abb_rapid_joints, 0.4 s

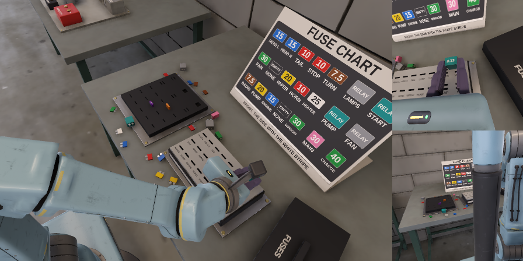R joints 14 0 -13 132 112 34 35, 509 -136 93, 91 1 -41, 1 -100 0, 22. Torso joints 312. Base. Camera 251 -274 585, 37 51 -78, 82 -57 2
MoveAbsJ [13.6,0.4,-13.2,132.3,112.3,33.9,35.2], vmax, fine, tool0;
g_MoveTo 21.7;
Set_torso [311.6];
Set_base [0.0,0.0,0.0];

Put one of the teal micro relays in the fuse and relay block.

MoveAbsJ [13.5,1.3,-13.2,132.9,115.6,34.6,31.9], vmax, fine, tool0;
g_MoveTo 13.0;
